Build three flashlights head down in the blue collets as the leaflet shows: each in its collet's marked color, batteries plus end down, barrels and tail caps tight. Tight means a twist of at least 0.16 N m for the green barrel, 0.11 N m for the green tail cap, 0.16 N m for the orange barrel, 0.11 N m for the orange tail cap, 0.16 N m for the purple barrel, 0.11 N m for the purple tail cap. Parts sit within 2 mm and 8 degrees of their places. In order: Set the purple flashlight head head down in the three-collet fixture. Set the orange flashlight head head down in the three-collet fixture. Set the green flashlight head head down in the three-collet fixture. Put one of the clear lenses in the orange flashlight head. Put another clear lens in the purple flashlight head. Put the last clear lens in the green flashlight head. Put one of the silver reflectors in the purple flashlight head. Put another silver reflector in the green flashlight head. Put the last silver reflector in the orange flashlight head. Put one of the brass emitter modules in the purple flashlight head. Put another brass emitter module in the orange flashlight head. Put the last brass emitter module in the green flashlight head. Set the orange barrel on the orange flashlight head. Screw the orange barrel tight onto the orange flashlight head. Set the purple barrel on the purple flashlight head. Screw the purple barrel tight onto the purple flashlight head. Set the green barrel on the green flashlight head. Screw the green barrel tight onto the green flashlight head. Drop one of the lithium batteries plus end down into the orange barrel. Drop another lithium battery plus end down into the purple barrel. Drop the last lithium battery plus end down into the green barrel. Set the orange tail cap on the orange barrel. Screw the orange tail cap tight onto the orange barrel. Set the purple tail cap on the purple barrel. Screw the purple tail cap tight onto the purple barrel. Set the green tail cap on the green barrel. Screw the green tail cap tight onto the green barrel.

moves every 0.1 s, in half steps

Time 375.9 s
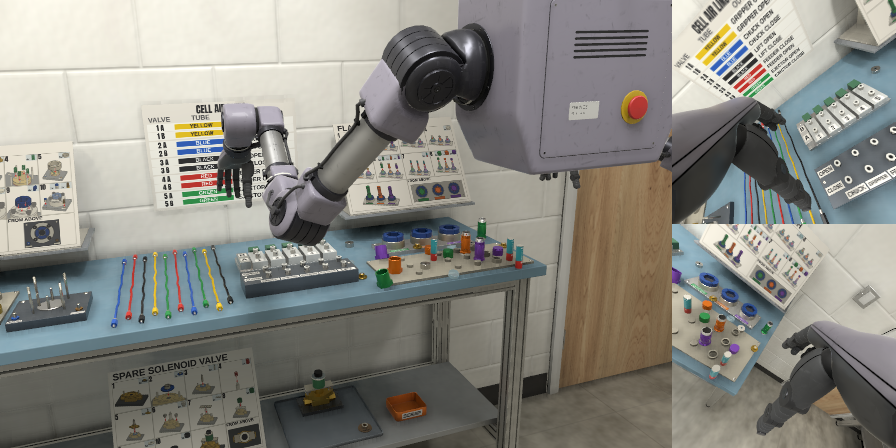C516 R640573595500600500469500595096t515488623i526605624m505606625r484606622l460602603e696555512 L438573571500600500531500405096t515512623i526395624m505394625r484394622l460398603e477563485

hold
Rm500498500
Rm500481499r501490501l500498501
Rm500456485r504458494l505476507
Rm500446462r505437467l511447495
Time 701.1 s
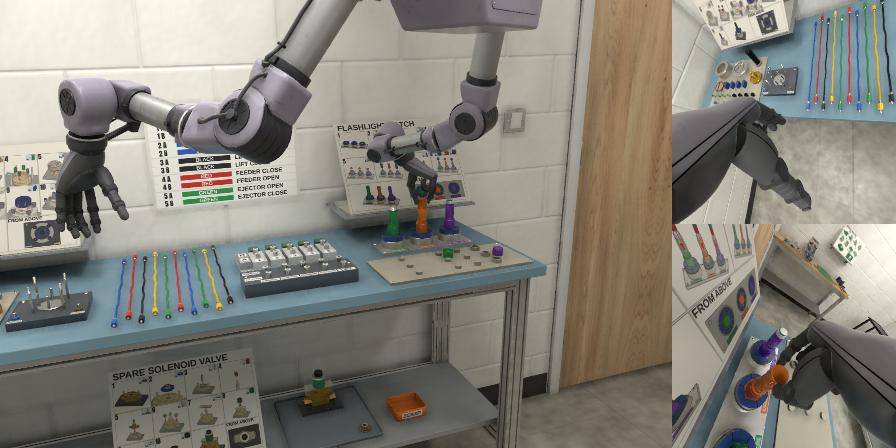C516 R559596645500600501600500508011t512528624i522564625m505545563r488543556l472541551e578530577 L388563487532593481578463449096t515512623i526395624m505394625r484394622l460398603e465518450

R500500500499510501500
R500500500500510500500
R499500499500510500500
R500500500500498500500
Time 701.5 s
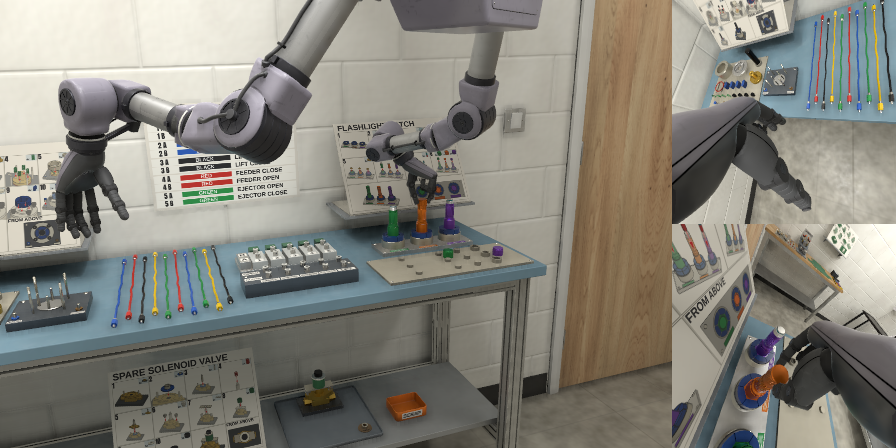C516 R559596645500600501600500503011t512528624i522564625m505545563r488543556l472541551e577529578 L388563487532593481578463449096t515512623i526395624m505394625r484394622l460398603e465518450

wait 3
Rt512535484
Rt509526491i498476490
R500500500500500500500t502508498i499493498
Rt500499500i500501500
hold
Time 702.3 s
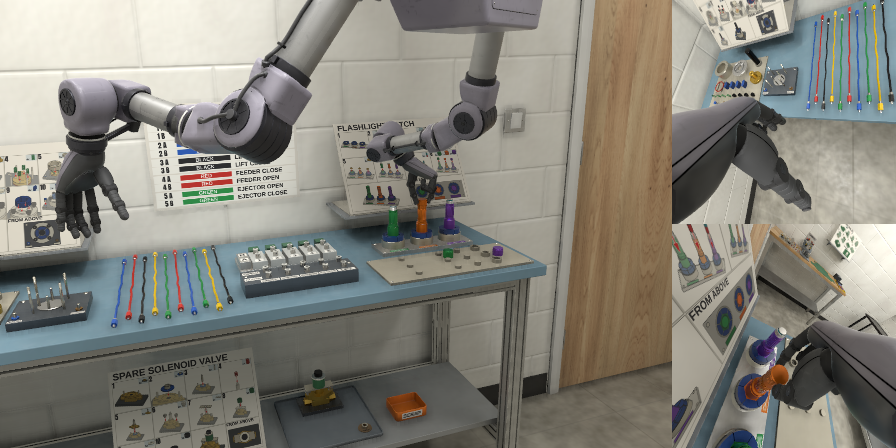C516 R559596645500600500600500506013t512527624i522565625m505545563r488543556l472541551e577529577 L388563487532593481578463449096t515512623i526395624m505394625r484394622l460398603e465518450

Rt501500500
Rt501500500i500501500
Rt500497500i500503500
Rt501492500i500507500m500499504r500498503l500499503
R499498501t502493500m500498507r500499505l500499504
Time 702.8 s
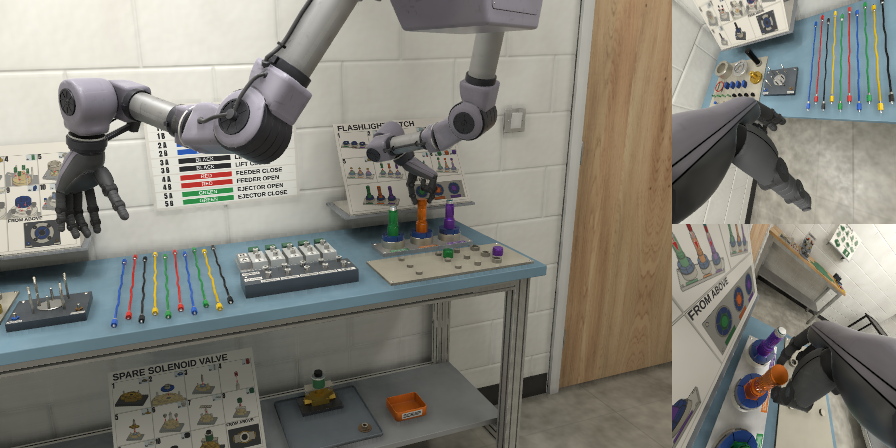C516 R559596645500600500600500505018t513524624i522568625m505545563r488543556l472540551e577529577 L388563487532593481578463449096t515512623i526395624m505394625r484394622l460398603e465518450

Rt502497500i500503500m500498507r500499505l500499504
Rt501501500m500500506r500499506l500499504
Rm500501505l500499504
Rr500499504l500499503
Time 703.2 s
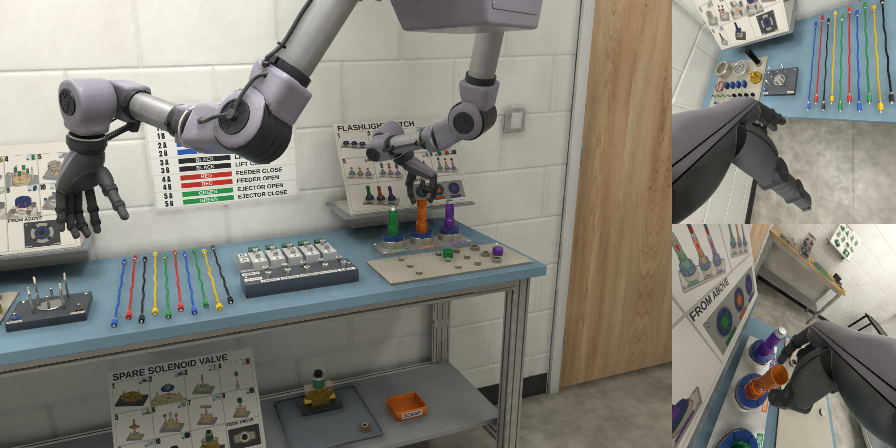C516 R559596645500600500600500505023t515520624i523573625m505543572r489541564l473539557e577529577 L388563487532593481578463449096t515512623i526395624m505394625r484394622l460398603e465518450

R500496500t500497500i500503500l500499502
R500482500t500494500i500506500
R507468496499496501500
R533464480499478501500
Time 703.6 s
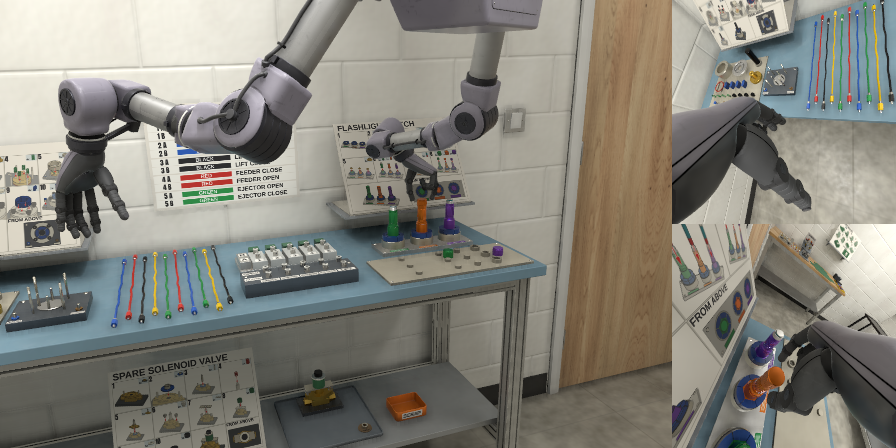C516 R559592645500600500600500506031t515515624i523578625m505544574r489540566l473538559e579529577 L388563487532593481578463449096t515512623i526395624m505394625r484394622l460398603e465518450

R567472460500456500500
R594488442500440500500
R601498438500432500500
R606504437500430500500
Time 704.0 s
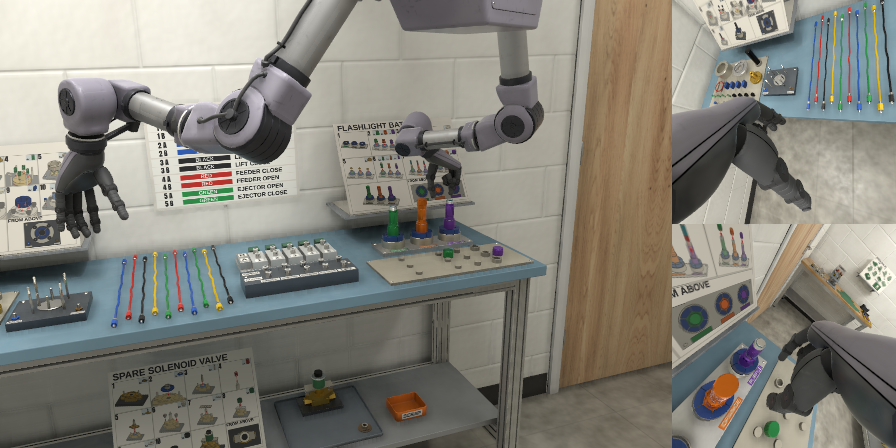C516 R575589635500600500590500543032t515514624i523579625m505544574r489540566l473538559e605529563 L388563487532593481578463449096t515512623i526395624m505394625r484394622l460398603e465518450

R601512438500432500500
R598532441500434500500
R588552445501440501500
R577576453501448501500
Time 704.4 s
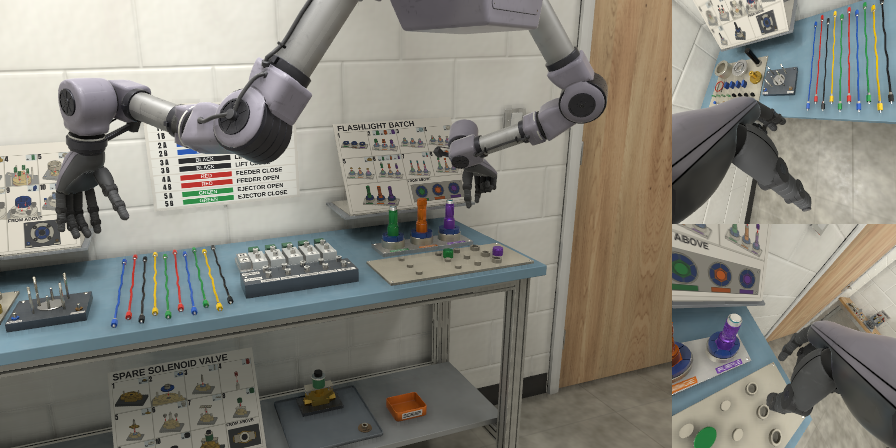C516 R592593625500600500565500576032t515514624i523579625m505544574r489540566l473538559e633516550 L388563487532593481578463449096t515512623i526395624m505394625r484394622l460398603e465518450

R564590460501456501500
R554598467501462501500
R548594469500466500500
R538578476499476501500
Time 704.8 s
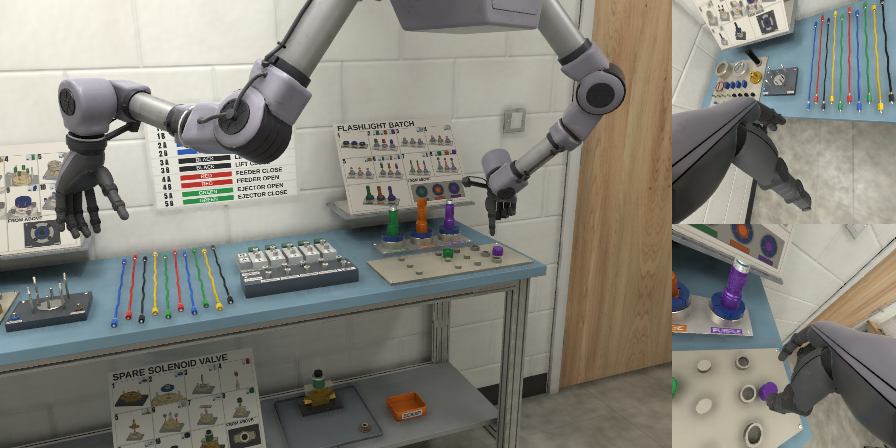C516 R606613617501600500537500593032t515514624i523579625m505544574r489540566l473538559e636513544 L388563487532593481578463449096t515512623i526395624m505394625r484394622l460398603e465518450

R519552485500488503500
R507526496
R500508500500500500500
hold
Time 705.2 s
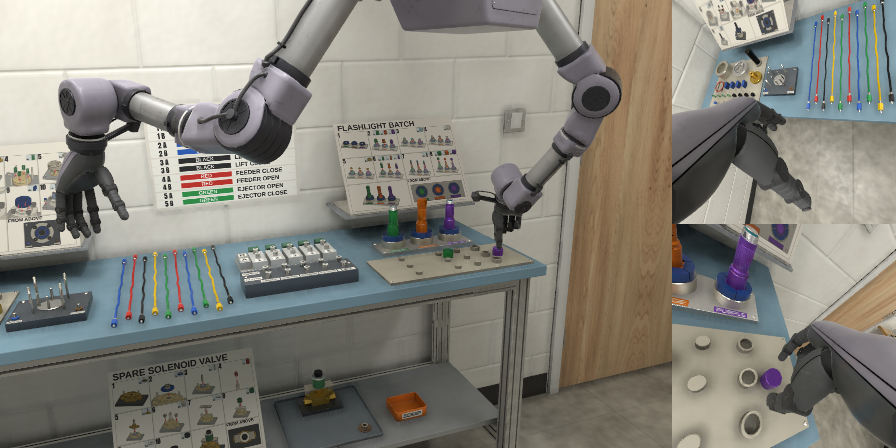C516 R609620615500600500531500595032t515514624i523579625m505544574r489540566l473538559e634515544 L388563487532593481578463449096t515512623i526395624m505394625r484394622l460398603e465518450

R500500500500500500500
hold
hold
hold
R501502501t500501500
